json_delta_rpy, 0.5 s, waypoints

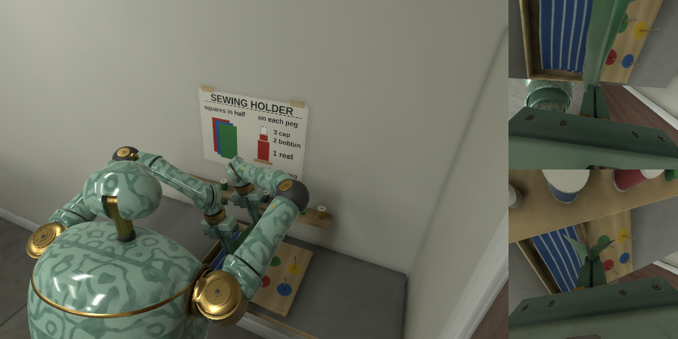R 542 -171 964, -4 -33 -94, -11 -94 33, 2. L 370 -137 965, -3 -32 -95, -10 -94 33, 2. Base. Camera -316 -457 1749, 80 28 -53, 33 -94 1

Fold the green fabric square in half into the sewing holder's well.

{"right": {"position": {"x": -1.0, "y": -11.7, "z": -15.3}, "rotation": {"roll": -2.7, "pitch": 0.5, "yaw": 0.0}, "grip": 0.01}, "left": {"position": {"x": -1.3, "y": -8.0, "z": -16.5}, "rotation": {"roll": -2.7, "pitch": 0.2, "yaw": 0.0}, "grip": 0.01}, "base": {"forward": -0.1, "left": 0.0, "turn_left": 0.1}}
